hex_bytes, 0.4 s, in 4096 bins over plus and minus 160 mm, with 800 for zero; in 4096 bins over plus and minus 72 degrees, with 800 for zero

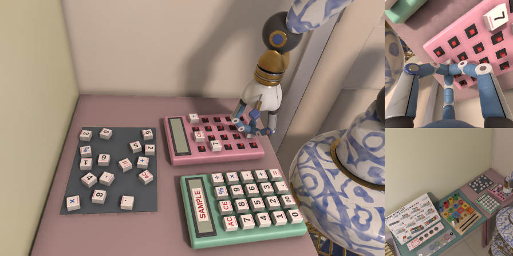R 194 459 518, 1 100 0, -62 1 78, 0, tips 0 -8 133, 7 4 134, -7 4 134. Base. Camera 505, 7 67 74, 99 -11 0

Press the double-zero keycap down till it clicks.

803805864800800800FF4800800800800800800800800800800800800
